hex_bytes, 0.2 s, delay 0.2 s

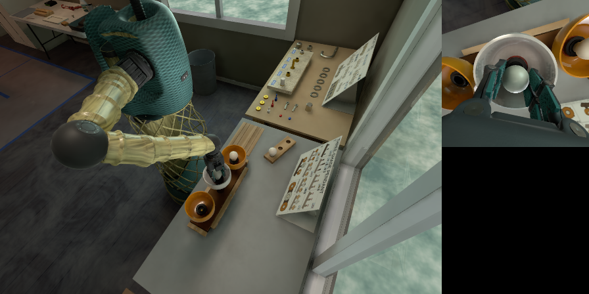R -110 938 546, 0 100 -2, 88 1 48, 45. Base. Camera 1144, -8 80 60, 100 10 0

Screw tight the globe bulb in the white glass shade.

8008008007F57F6D00A65800800800
